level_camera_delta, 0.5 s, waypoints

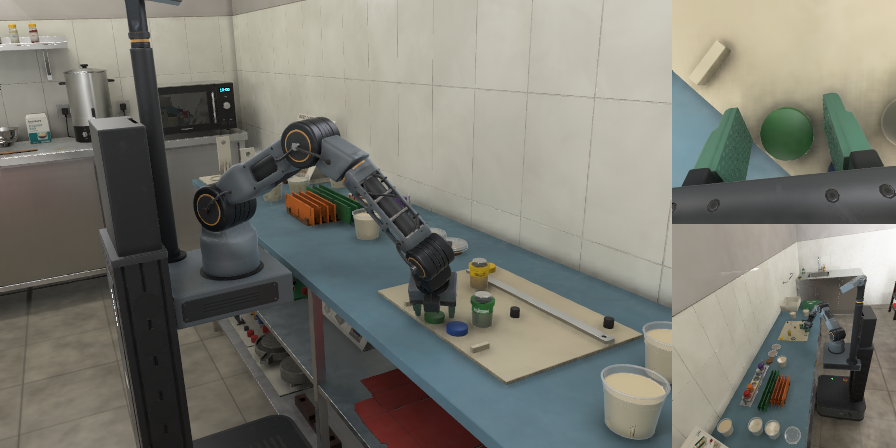R 192 555 1149, 15 83 54, 97 -1 -25, 60. Base. Camera 1390, -1 30 95, 100 4 0

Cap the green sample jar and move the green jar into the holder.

R499505501499500499460 B500500500
